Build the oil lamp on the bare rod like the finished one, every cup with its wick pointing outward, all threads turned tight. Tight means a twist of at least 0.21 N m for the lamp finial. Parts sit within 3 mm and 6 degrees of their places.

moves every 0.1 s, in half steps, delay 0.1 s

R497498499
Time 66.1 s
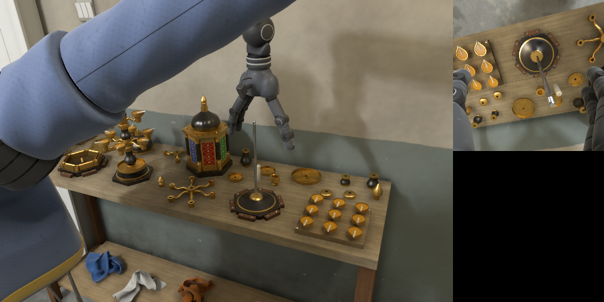C525 R515597479500600500425500567152t500408677i515590678m485590678e541479377

R497496499
R496488499e502496499
R496480501e502486499
R496472501e502478499
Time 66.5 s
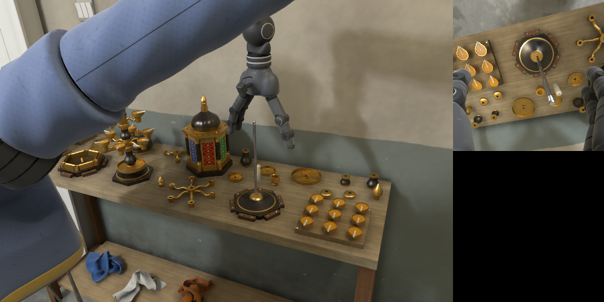C525 R515595479500600500425500567152t500408677i515590678m485590678e541478377

R497466499e504472499
R497456499e504464499
R497448499e503458497
R496444499e501456496
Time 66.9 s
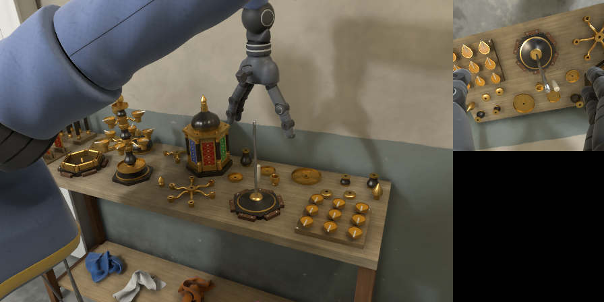C525 R515588479500600500425500567152t500408677i515590678m485590678e541471377

R496444501e501458496
R496450501e501462497
R498458501e504466499
R497458499e504464499
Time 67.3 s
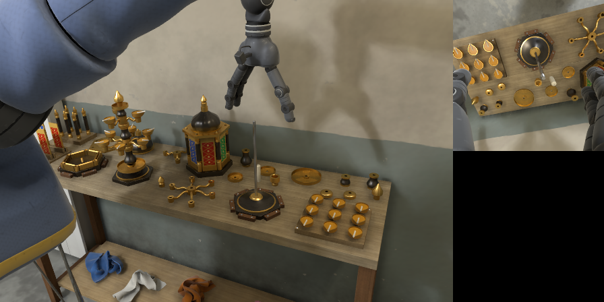C525 R515577479500600500425500567152t500408677i515590678m485590678e541461377

R497454499e504462499
R496452499e502458499
R496452499e502460499
R496454501e502462499
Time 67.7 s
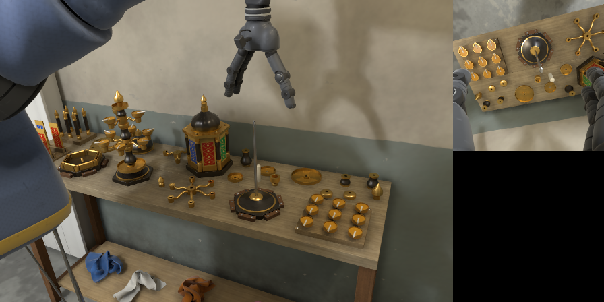C525 R515568479500600500425500567152t500408677i515590678m485590678e541452377

R498458501e504464499
R497456499e504462499
R497450499e503458497
R496450499e501460497
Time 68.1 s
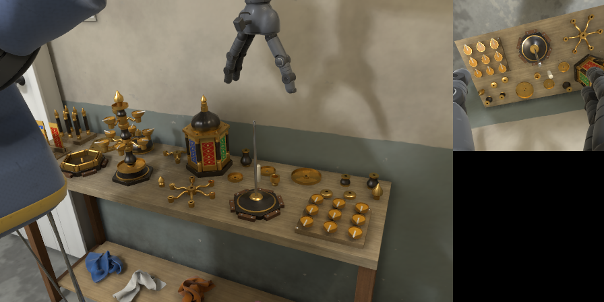C525 R515559479500600500425500567152t500408677i515590678m485590678e541443377

R496454499e501462497
R496458501e502464499
R496460501e504466499
R496456501e504464499
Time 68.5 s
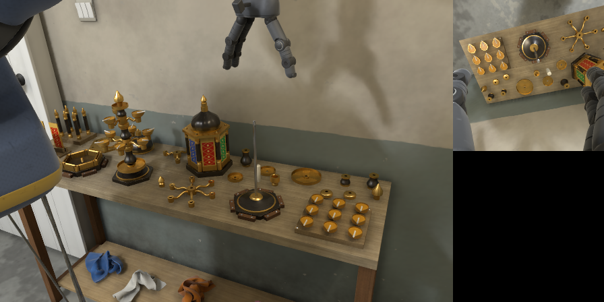C525 R515550479500600500425500567152t500408677i515590678m485590678e541434377

R497454499e503462497
R497452499e503460497
R496452499e503460497
R496452499e504460499
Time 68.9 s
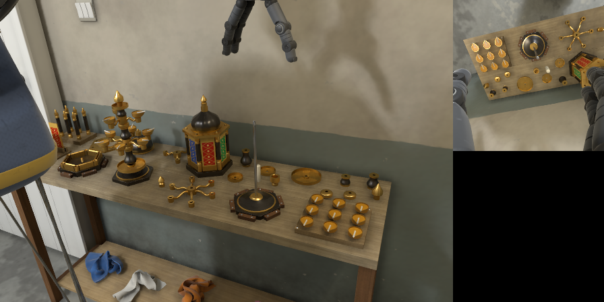C525 R515541479500600500425500567152t500408677i515590678m485590678e541425377

R496452499e502460499
R496454501e504462499
R496454501e504462499
R496454499e503460497
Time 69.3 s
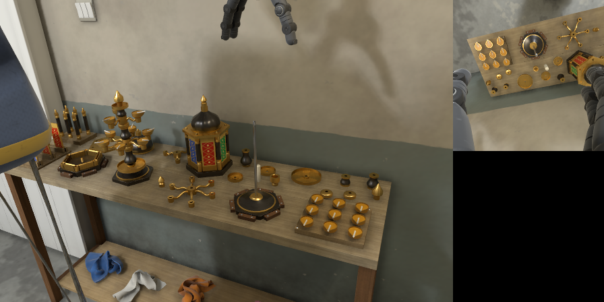C525 R515531479500600500425500567152t500408677i515590678m485590678e541415377

R496458499e504462499
R496466499e504466501
R497474499e504476499
R497480499e503488497
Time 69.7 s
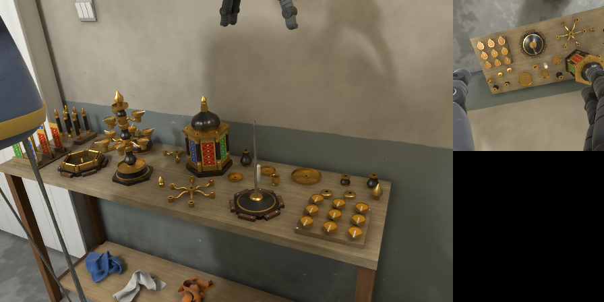C525 R515523479500600500425500567152t500408677i515590678m485590678e541406377

R496490499
hold
hold
R505520509t500507500i500493500m500493500
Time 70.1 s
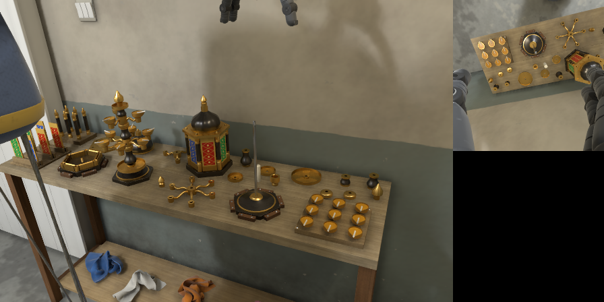C525 R515522479500600500425500567152t500408677i515590678m485590678e541404377

R515546520t500512500i500488500m500488500
R525574530500502500500t500511500i500489500m500489500e517542539
R531588536500504500500t500509499i500490499m500490499e519548544
R534596537501504497500t500507499i500489499m500489499e518554549
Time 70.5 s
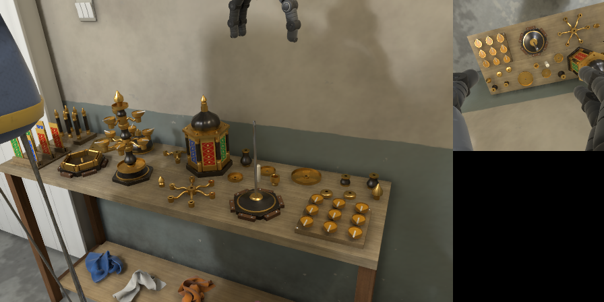C525 R520534483499600499426500567135t500420677i515578679m485578679e543409383

R534596537501504497500t500506500i500489500m500489500e518558547
R531596536502506499500t500506500i500495500m500495500e516560547
R532594538502506499500t500507500i500497500m500497500
R534596537503506497500t500502501i500495500m500495500
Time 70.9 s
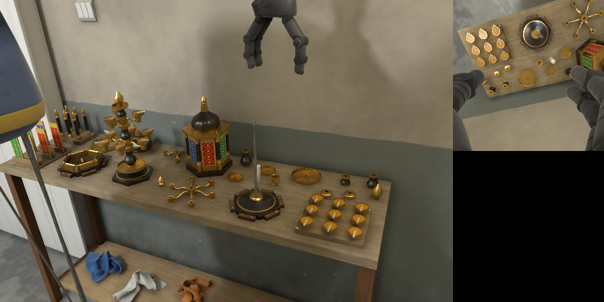C525 R527555491499600499429500570116t500429677i515567678m485567678e547420394

R536598538503504497500t500499500i500499500m500499500e510568549
R534598539502504499500t500501500i500498500m500498500e506564551
R534596539502504499500t500512501i500492501m500492501
R534598537501506497500t500503500i500501500m500501500
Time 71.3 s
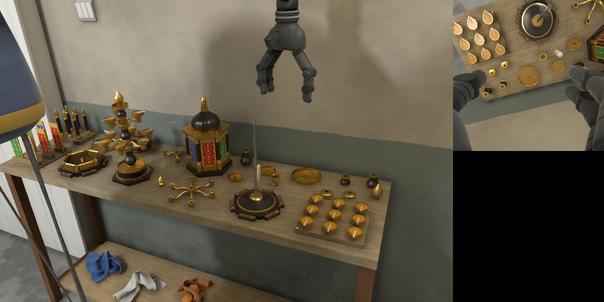C525 R535577500499600499431500572110t500431677i515564678m485564678e549433405

R534596537503506497500e501574548
R534596537503506497500t500496499e496572552
R534594537e494572551
R534598539502504499500e491580554
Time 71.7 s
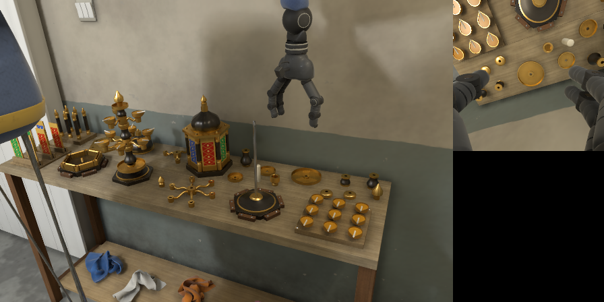C525 R543598508500600499434501575109t500433677i515565678m485565678e549447416

R534596539502506499500e488580553
R534598537e491596541
R533596535503504497500e494624525
R530600532501506497500e486630522
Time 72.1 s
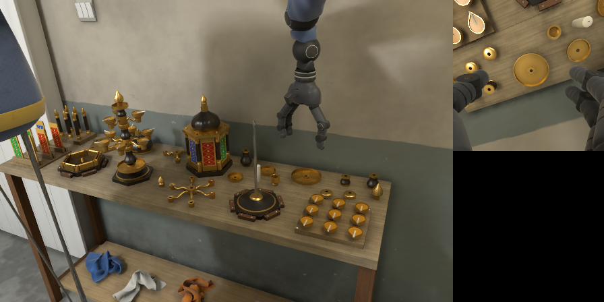C525 R551619516499600499436500577109t500433677i515565678m485565678e546464427

R527596529
R518584523
R510564518
R503532509503500497500
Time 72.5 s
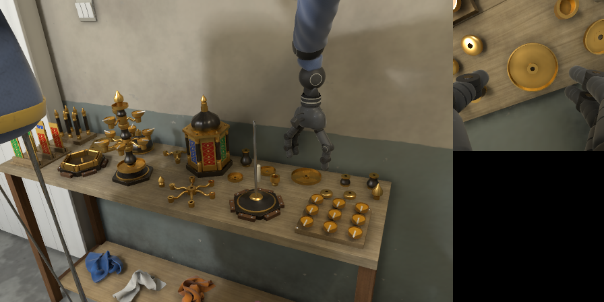C525 R556639521499600499438500578109t500433677i515565678m485565678e542486434

R499508503
hold
R497496499
hold
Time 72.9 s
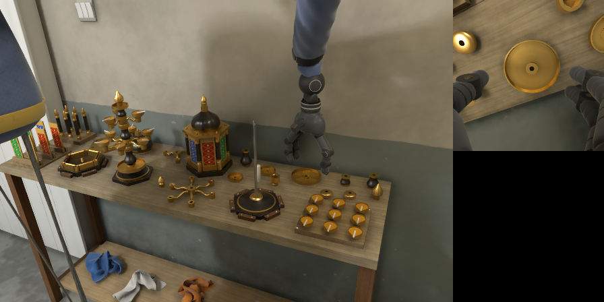C525 R557642522500600500438500578109t500433677i515565678m485565678e541490435

hold
R496494501
hold
R496494499
hold
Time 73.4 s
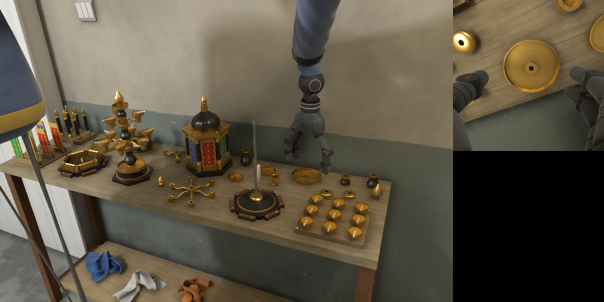C525 R557642523500600500438500578109t500433677i515565678m485565678e541490435

hold
hold
R494516502
R492538503501500502500
R492546503
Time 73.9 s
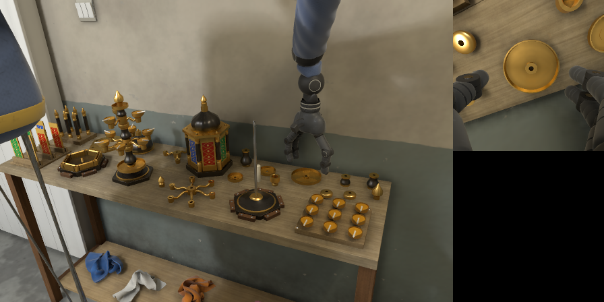C525 R556643523500600500438500578109t500433677i515565678m485565678e541490435

R494540502503500501500e484536516
R496532501
R497524499
R497510499
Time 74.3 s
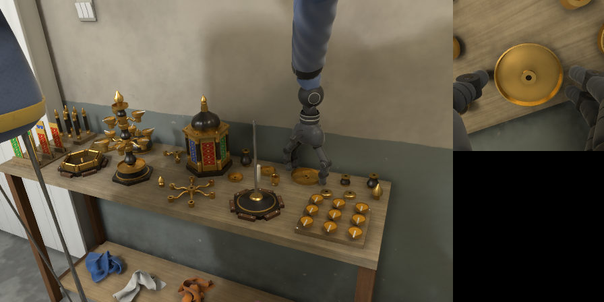C525 R556652523498600501438498578109t500433677i515565678m485565678e538497437

hold
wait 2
Rt500508500i500496500m500496500
Rt500516500i500488500m500488500
Rt500515500
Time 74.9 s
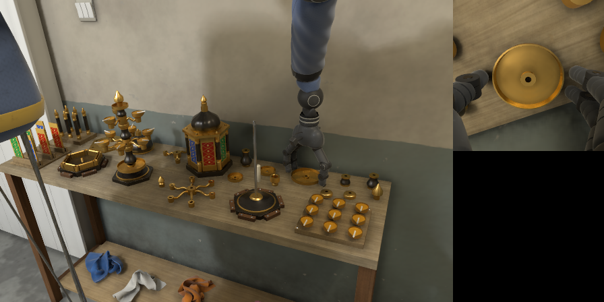C525 R555653523499600501438498578110t500433676i515565678m485565678e538498438

R497504499503500501500t500511500i500487500m500487500
Rt500496500i500494500m500499500
Rt500498500i500499500m500499500
Rt500503501i500497500m500496500
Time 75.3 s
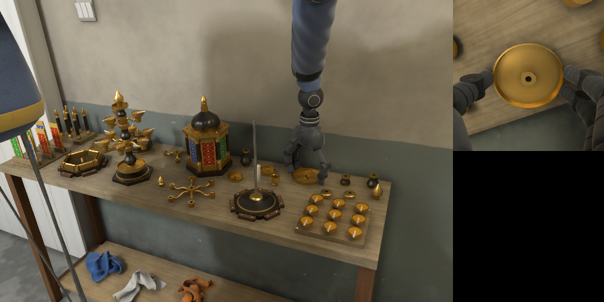C525 R556653523499600501438498579093t500440676i515556678m485556678e538498438

Rt500509501i500496500m500494500
Ri500495500
Rt500512500i500491500m500490500
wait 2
R497502497
R497498497
R497496497
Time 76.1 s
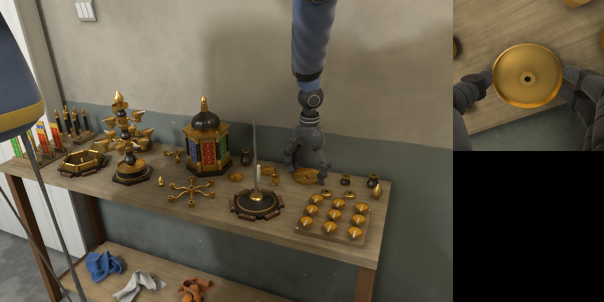C525 R556653523499600502438498578092t500440676i515554678m485555678e538498437

R497492497
R497482499
R497470499
R493452498
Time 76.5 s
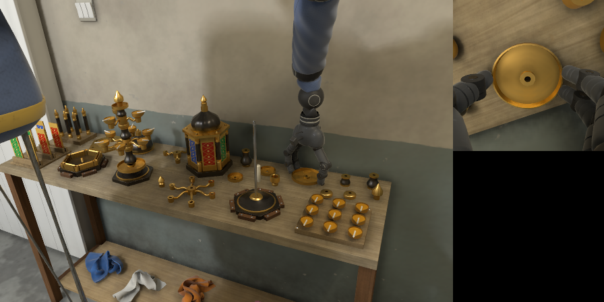C525 R556652523499600502438498578092t500440676i515554678m485555678e539497436

R489438491
R478422480e523448473
R468412468e527438461
R460408463e526436459
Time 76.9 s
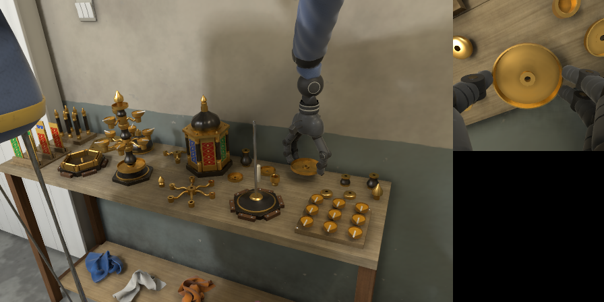C525 R554640521499600502438497578092t500440676i515554678m485555678e544488431

R458408462498500501500
R454408463
R452410463
R450408464
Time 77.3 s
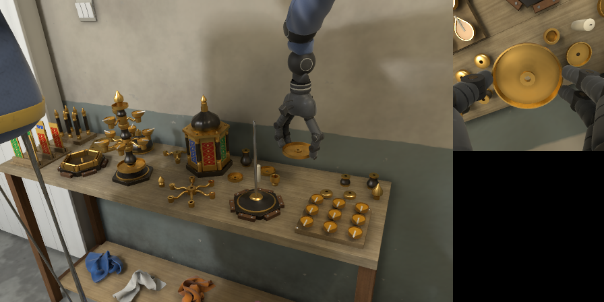C525 R545622513499600503438498578092t500440676i515554678m485555678e549474420

R452408463e511444463
R454408463
R452408463
R452408465
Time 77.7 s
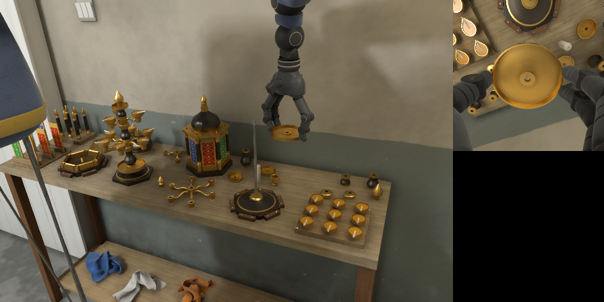C525 R536603505499600503438498578092t500440676i515554678m485555678e552462410

R452412465e504452469
R460424469e501458478
R470442479e501468483
R481472487
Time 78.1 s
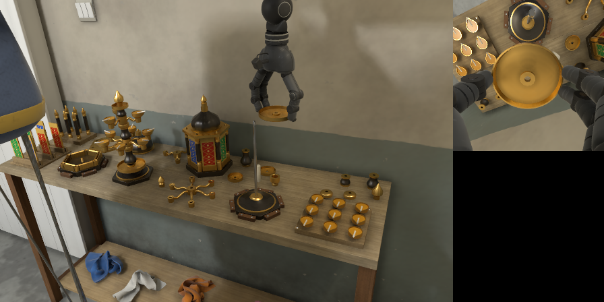C525 R527585498499600503438498578092t500440676i515554678m485555678e553451402

hold
hold
hold
R489496493
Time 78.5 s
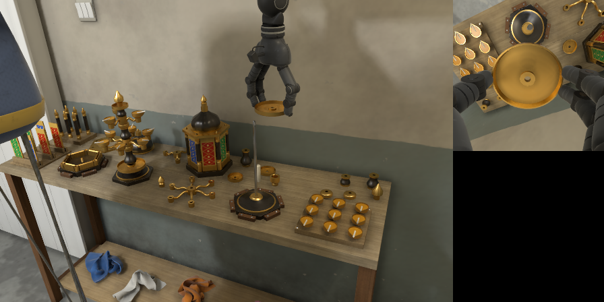C525 R525582497499600502438498578092t500440676i515554678m485555678e553449401

R478496486497500499500
R467496477
R458498470
R454500465
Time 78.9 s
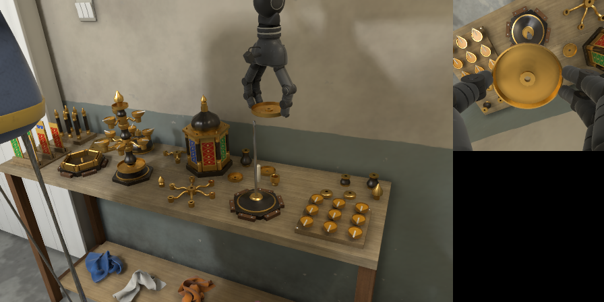C525 R522582494499600501438499578092t500440676i515554678m485555678e553449400

R452500465497500499500e502502493
R461500473e501500497
R471500482e501502497
R484504491
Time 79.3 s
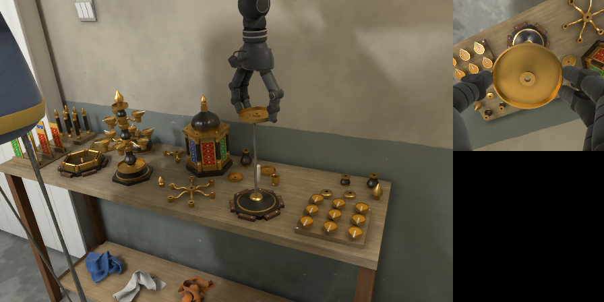C525 R513583487500600500438500579092t500440676i515554678m485555678e554450399

R492510496
R498512501
R498510501502500499500
R497504499
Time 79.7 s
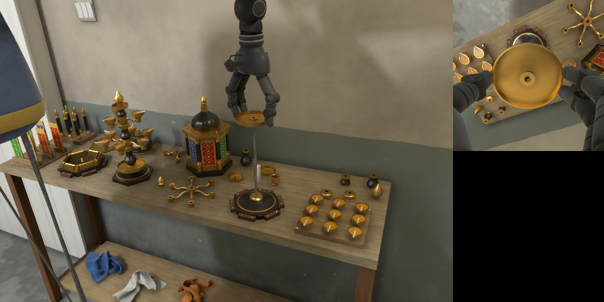C525 R511585486500600500438500579092t500440676i515554678m485555678e554451399

hold
hold
R496496501
R496498501499500498500
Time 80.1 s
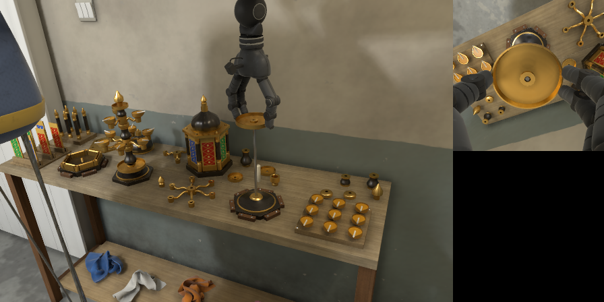C525 R511586486500600501438500578092t500440676i515554678m485555678e554452399

R496506499499500490500
R494512500500500481500
R492512501503500472500
R489508499507500466500
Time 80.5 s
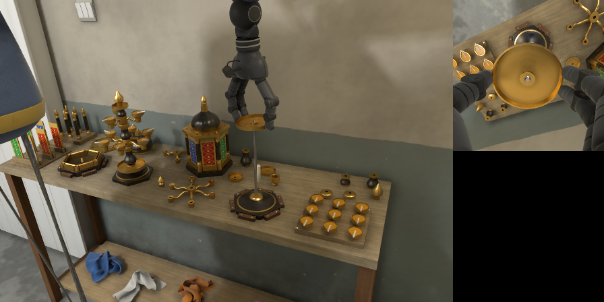C525 R511588486507600500438504578092t500440676i515554678m485555678e553452403

R491504497513500464500e481494557
R492504496516500465500e481498557
R492504496516498467500
R492506496514498474500
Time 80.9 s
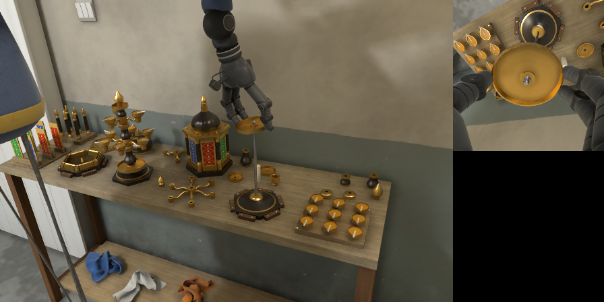C525 R511589486531595508441513579092t500440676i515554678m485555678e549451415

R495506497512498485500
R497506497509498497500
R501504497508496512500
R501508497508496523500
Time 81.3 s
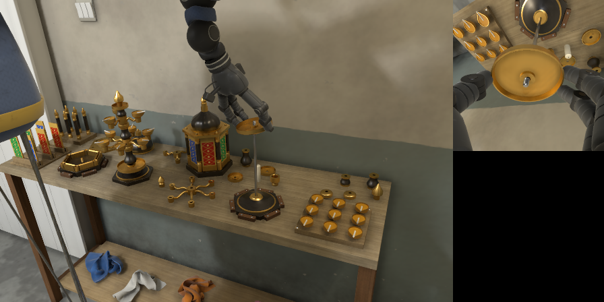C525 R510590486541590517441512580092t500440676i515554678m485554678e548453420

R501526497509496520500t500513500
R500546500506496513500i500490500m500498500e521550432
R496566501504498507500e512554473
R495578504e507560489
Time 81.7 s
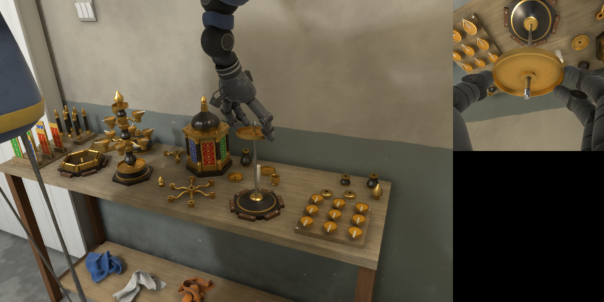C525 R511597485529593523438500578088t500441676i515555678m485548678e554460403

R495584504e503566495
R496588501e501570496
R497588499e499564498
R497588499
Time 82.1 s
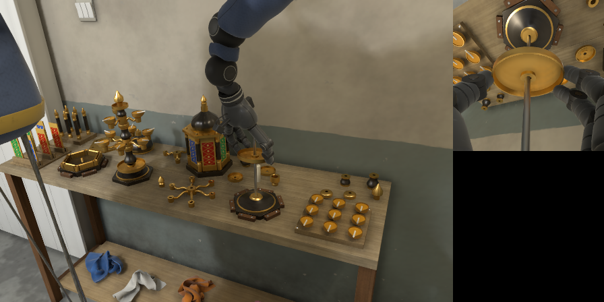C525 R511615486528593523438499578088t500441676i515555678m485548678e554472404

R496586499t500510500m500497500
R497582499
R497572499e495574479
R497560499e495582461
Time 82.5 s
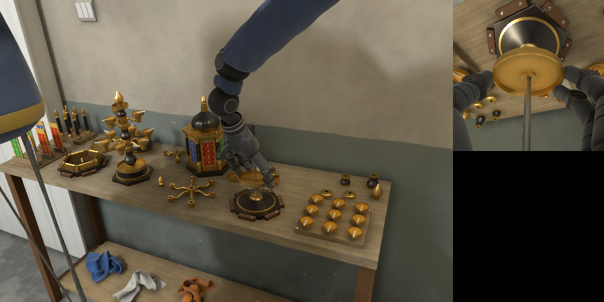C525 R511634486528593523438499578087t500441676i515555678m485547678e553486406

R497540499e495570460
R497526499e497548467
R497512499e497526480
hold
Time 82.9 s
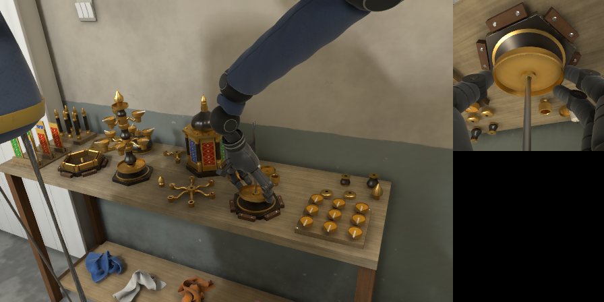C525 R511644486528593524438499578087t500441676i515555678m485547678e552500400

hold
hold
Rt500505500i500495500m500499500
Rt500499500i500500501m500500501
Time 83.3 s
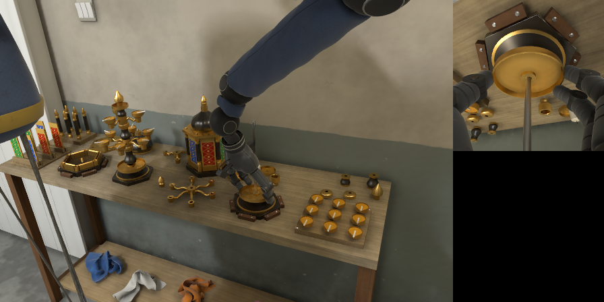C525 R511644486528593524438498578087t500441676i515555678m485547677e552501399

Rt500498500i500501500m500501500
Rt500497500i500502500m500503500
Rt500496500i500503500m500504500
Rt500493500i500508499m500514500
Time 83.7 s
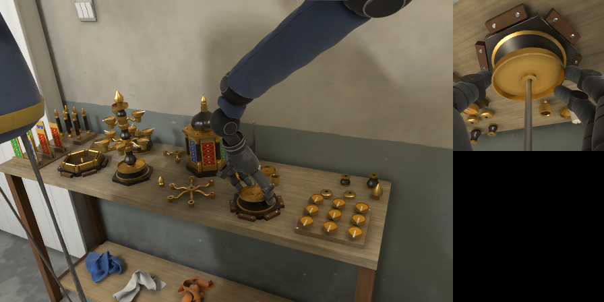C525 R511645486528593524438498578092t500439676i515558679m485549677e552501398

Ri500509499m500521500
Rt500497500i500505500m500520500
Rm500508500
Rm500499500
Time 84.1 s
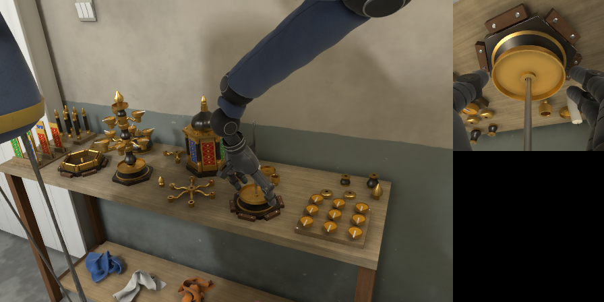C525 R511645486528593524438498578112t500433676i515566678m485570678e552501399

Rm500496500
hold
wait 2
R496476499t500507500i500493499m500490500
R488452502t500511500i500489499m500487500
